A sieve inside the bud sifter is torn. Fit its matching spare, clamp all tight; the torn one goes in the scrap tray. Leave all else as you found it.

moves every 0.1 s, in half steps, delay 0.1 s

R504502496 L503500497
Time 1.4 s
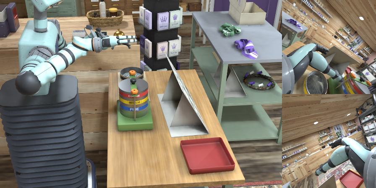C531 R485641603580516558560466427080t513490603i518589604m503590605e398658534 L470699721535510407407498464081t513510603i518411604m503411605e374728779

R506508497 L504508496
R508524497e503506503 L506522497e483498523
R517546497500500503500e510526504 L506538497500500503500e485508533
R528570500499500507500e520540505 L506550497e484520529
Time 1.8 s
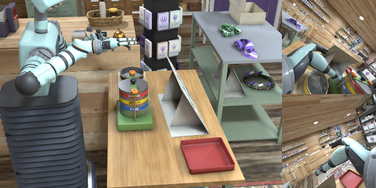C531 R486645602580517558560466427080t513490603i518589604m503590605e397658534 L470703721535510407407498464081t513510603i518411604m503411605e374728780

R534580502500500508500e524544504 L506552497e481522523
R530578501500500508500e527546504 L503548497e482526519
R525572500499500507500e524546504 L501540496e483528517
R523566500500500506500e523542505 L501534496e486526517
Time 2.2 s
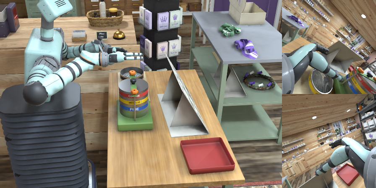C531 R492662603579522558562470427080t513490603i518589604m503590605e402669535 L471714721535510407407497464081t513510603i518411604m503411605e374736783

R520550500500500506500e518538504 L500524497e490524519
R513526498e511522503 L500508497500500497500e489508517
R506508497500500500500 L501498496
hold
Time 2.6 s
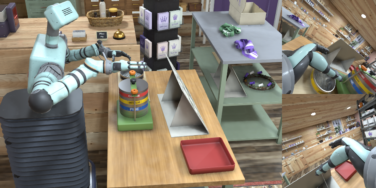C531 R495670604578525558563471428080t513490603i518589604m503590605e406678535 L470718721535510407407498464081t513510603i518411604m503411605e376743786

hold
hold
hold
L508502494501502501500
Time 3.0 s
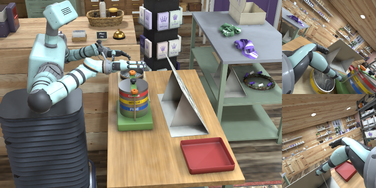C531 R495670604578524558562471428080t513490603i518589604m503590605e405678535 L470718721535510407407498464081t513510603i518411604m503411605e376742786

L513504490504504501500
L520506483510506501500e514490508
L529508475516510501500e531492508
L539510468523514502500e548484510
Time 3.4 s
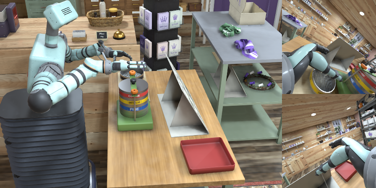C531 R495670604578524557562471428080t513490603i518589604m503590605e405678535 L473719719532515406405499468081t513510603i518411604m503411605e380742786

L545508462528518502500e564474512
L549506458534522499500e577466513
L550504457541526498500e586456511
L550500460547528498500e589442508
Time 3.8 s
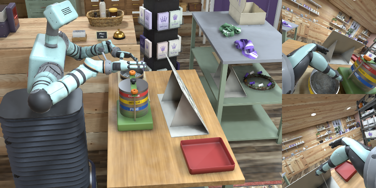C531 R495670604578524557562471428080t513490603i518589604m503590605e405678535 L482721710517536408401505484081t513510603i518411604m503411605e397738787

L550492465551528496500e591428504
R503502497 L549484472556528493500
L546476481559530493500
L544464492559530490500e569396495
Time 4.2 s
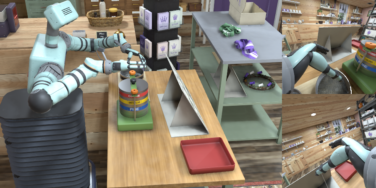C531 R495670604578524557562471427080t513490603i518589604m503590605e405678535 L492720704501570428401510509081t513510603i518411604m503410605e420724786

L540452502558526489500e554392493
L534444511554524491500e541392492
L529438519551522491500e527394492
L524434524545518491500e514404494
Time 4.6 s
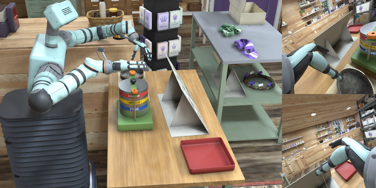C531 R495670604578524557562471427080t513490603i518589604m503590605e405678535 L499710707495593464406508534081t513510603i518411604m503410605e436701782

L517432522539514491500e503410494
L512438522534512494500e494424497
L509446520527508495500e492444500
L506460514518506495500e489458503
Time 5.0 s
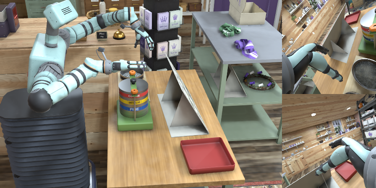C531 R495670604578524557562471428080t513490603i518589604m503590605e405677535 L502696713498600492411502545081t513510603i518411604m503410605e440681778

L506474508511504497500
L504486504506502500500
hold
hold
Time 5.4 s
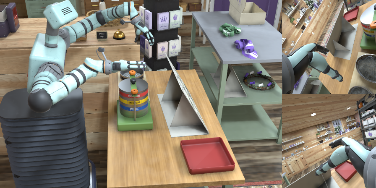C531 R495670604578524558562471428080t513490603i518589604m503590605e405677535 L502691716500600500412500548081t513510603i518411604m503410605e440675777

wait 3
L506502494
hold
L506502497
hold
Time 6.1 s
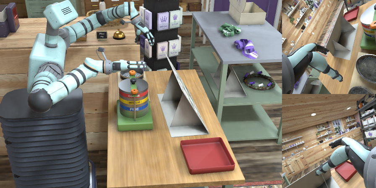C531 R495670604578524558562471428080t513490603i518589604m503590605e405677535 L503691715500600500412500547081t513510603i518411604m503410605e440675776

hold
hold
B497494499
B491482496
L500498489501500499500 B484470494
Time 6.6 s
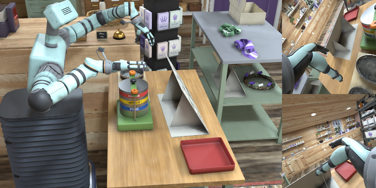C531 R495670604578525557562471428080t513490603i518589604m503590605e405677534 L503691715500600499412500548081t513510603i518411604m503410605e440675775

B478460492
B474451489
L513510507 B473448489
B474450490
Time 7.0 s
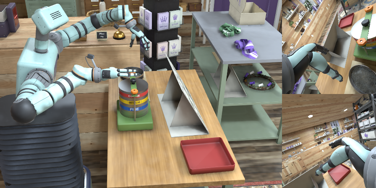C531 R484669580580523556560471426080t513490603i518589604m503590605e396676516 L495689691501600501413501550081t513510603i518411604m503410605e436675756

B477455491
B481464493
B486475495
B492487497
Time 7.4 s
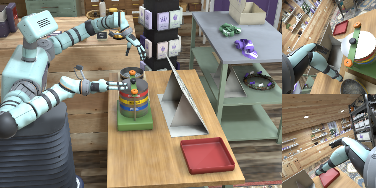C531 R476670556581524553559471424080t513490603i518589604m503590605e386674495 L490691667500600500415500552081t513510603i518411604m503410605e430676733

hold
hold
hold
hold
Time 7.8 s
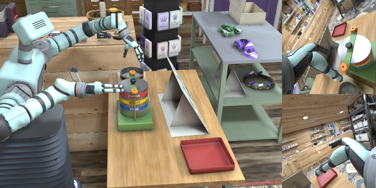C531 R474670553581525553558471424080t513490603i518589604m503590605e384674491 L489691664500600500415500552081t513510603i518411604m503410605e429677729

hold
hold
hold
hold
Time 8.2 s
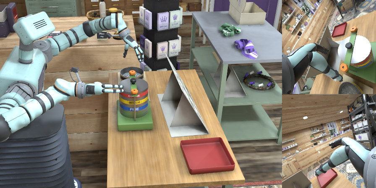C531 R473670552581524553558471424080t513490603i518589604m503590605e383675491 L488690663500600500415500553081t513510603i518411604m503410605e429676729

hold
R504506501
R506512497501500504500
R508518494503500508500e483526492
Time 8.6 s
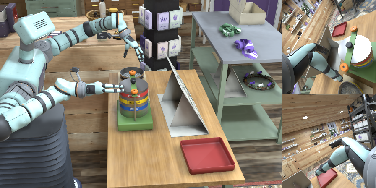C531 R474670553581524553558471424080t513490603i518589604m503590605e383675491 L488691664500600500415500552081t513510603i518411604m503410605e429676729

R511524494503498511500e484536490
R514530494505498515500e484540488 L504504501
R518534493506498517500e490542490
R521538490507496518500e491548492
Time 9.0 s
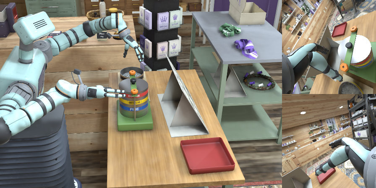C531 R475675551579530554561478424080t513490603i518589604m503590605e383678490 L488691664500600500415500553081t513510603i518411604m503410605e429676729

R525538488507496518500e497556492
R530538490507496518500e503560491
R534538494509494520500e515566495
R540538502507492521500e527574501
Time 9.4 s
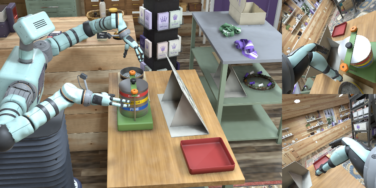C531 R480683548572537558565491425080t513490603i518589604m503590605e386685489 L488691664500600500415500552081t513510603i518411604m503410605e429676729

R543540519507486521500e540576505
R544542537507478521500e545572511
R542536557505472521500e555556517
R537534574503466520500e563542524
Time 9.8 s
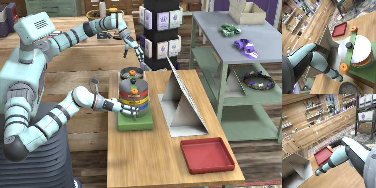C531 R487692551559544568573506432080t513490603i518589604m503590605e396698491 L489691664500600500415500552081t513510603i518411604m503410605e429676729

R534528594499460518500e568524527
R529520608496456516500
R519514618493452513500
R508504622487450510500e571472544
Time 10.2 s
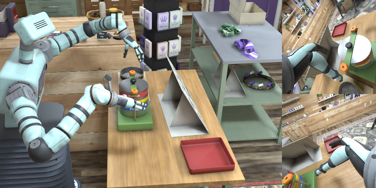C531 R493698572529552581588518457080t513490603i518589604m503590605e416705499 L488691664500600500415500552081t513510603i518411604m503410605e429676729

R501498617480450506500e566452541
R496496608473452499500e563444547
R496496593464454491500e557440550
R500492578456456485500e548430549
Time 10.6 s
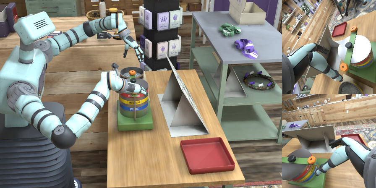C531 R491699598496565576598518490080t513490603i518589604m503590605e434698512 L488691664500600500415500552081t513510603i518411604m503410605e429676730

R502490561452460481500e541424553
R505486547450464477500e531426549
R505484535450466477500e522428546
R506482525454470478500e513430541
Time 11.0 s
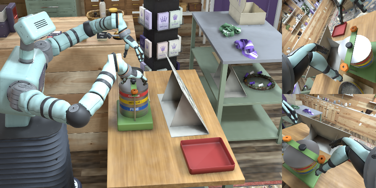C531 R490697612486588545598506518080t513490603i518589604m503590605e445684526 L488691664500600500415500552081t513510603i518411604m503410605e429676730

R507480518459476480500e503432531
R507482513464482482500e499438527
R506484508471486486500e496448521
R506488506479490490500e496462516
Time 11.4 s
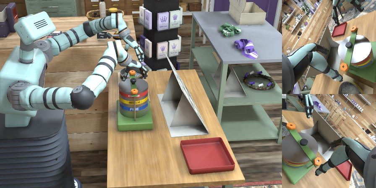C531 R491693615495599512593500536080t513490603i518589604m503590605e448672536 L488691664500600500415500552081t513510603i518411604m503410605e429676730

R504492504486494495500e494474506
Re493478499
hold
R504502499500500500500
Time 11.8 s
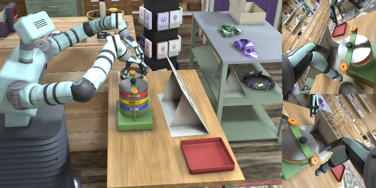C531 R492690616500600500591500541080t513490603i518589604m503590605e448668539 L488691664500600500415500553081t513510603i518411604m503410605e429676730

hold
L503502500
hold
hold
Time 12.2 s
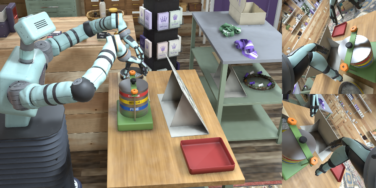C531 R492690616500600500591500541080t513490603i518589604m503590605e448667539 L488691664500600500415500552081t513510603i518411604m503410605e429676730

R507506501
R508506500
hold
hold
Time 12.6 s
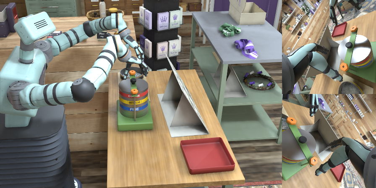C531 R492691616500600500591500541080t513490603i518589604m503590605e448668539 L488691664500600500415500552081t513510603i518411604m503410605e429676730

hold
R503504500500504500500t500505501i500495501m500495500 L503504500500506500500t500495501i500505501m500505500
R503508500500512500500t500510501i500490501m500489500 L503508500500512500500t500490501i500510501m500511500
R503514500500522500500t500511501i500488501m500488500 L503512500500520500500t500489501i500512501m500512500
R503518500500528500500t500512500i500489500m500488500 L503516500500528500500t500488500i500511500m500512500
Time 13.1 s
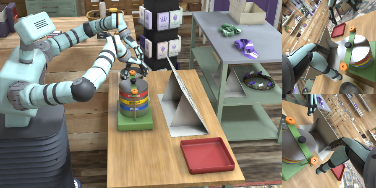C531 R492691616500600500593500537076t513495604i518583605m503584605e448667540 L488691664500600500417500556077t513505604i518417605m503416605e429677730

R501520501500534500500t500511500i500489500m500488500 L503518500500532500500t500489500i500511500m500512500
R501522501500536500500t500511500i500490500m500489500 L503520500500532500500t500489500i500510500m500511500
R501520499500536500500t500514499i500492499m500495499 L503518500500534500500t500486499i500508499m500505499
R501520499500536500500t500501500i500499500m500499500 L501518501499534501500t500499500i500501500m500501500
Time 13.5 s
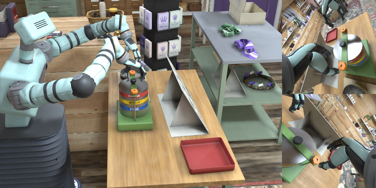C531 R492695616500600500599500513048t513509605i518569606m503569605e448664543 L488695664501600500433500574048t513491605i518431606m503431605e430682730

R501520499500536500500t500502500i500497500m500498500 L503518500499534501500t500498500i500503500m500502500
R503522500500536500500t500498500i500500501 L503520500501534501500t500502500i500500501
R501522499500536500500i500499500 L503520500501534501500i500501500
R500522500500536500500i500501500 L501518499500534500500
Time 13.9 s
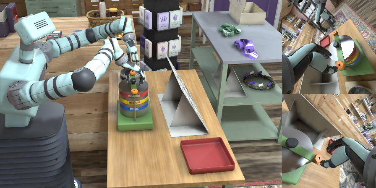C531 R491699615500600500599500485039t513513604i518565606m503566605e448660548 L487698664500600500455500589040t513487605i518435606m504434605e432686728

R501524499500534500500 L501518499500534500500
R501526499499530501500 L503520500500534500500i500499500
R503532500499520501500 L503522500500530500500
R504536501500512500500 L503524500500526500500
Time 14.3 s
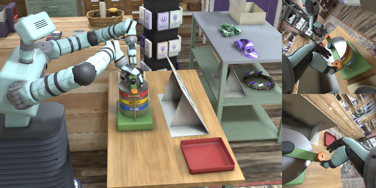C531 R491704615500600500591500459040t513513604i518566606m504565605e448657554 L487702664500600500480500598040t513487604i518435605m504435605e434689725

R503532500 L503530500501518501500
R503524500 L504534499501510501500
R503514500 L504530499
L504522499500502500500
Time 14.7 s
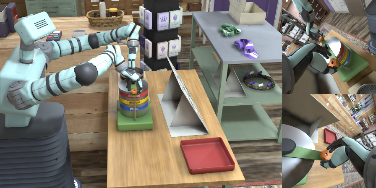C531 R491710615500600500589500455040t513513604i518566606m504565605e449659555 L486708665500600500494500600040t513487604i518434606m504435605e435693724

L504512499
hold
hold
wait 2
L506502500
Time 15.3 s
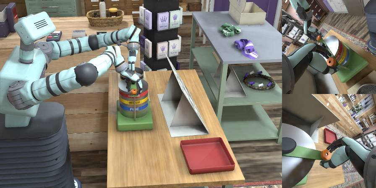C531 R490711615500600500589500455040t513513604i518566606m504565605e449659555 L486711664500600500495500600040t513487604i518434606m504435605e435695724

L507504501
hold
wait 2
R506504500501502501500t500501500i500499500 Lt500499500i500501500
R507506501t500510499i500493499m500497500 L507504501t500490499i500507499m500503500
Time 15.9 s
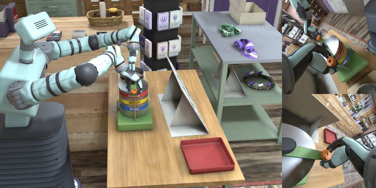C531 R490711615500600500589500455040t513513604i518566606m504565605e449659555 L487711665500600500495500600040t513487604i518434606m504435605e435695724

Rt500502500i500497500m500498500 Lt500498500i500503500m500502500
Rt500505500i500494500m500493500 Lt500495500i500506500m500507500
Rt500498500i500490500m500489500 L504502499501500499500t500492500i500510500m500511500
Rt501512498i500492498m500497499 Lt501488498i500508498m500503499
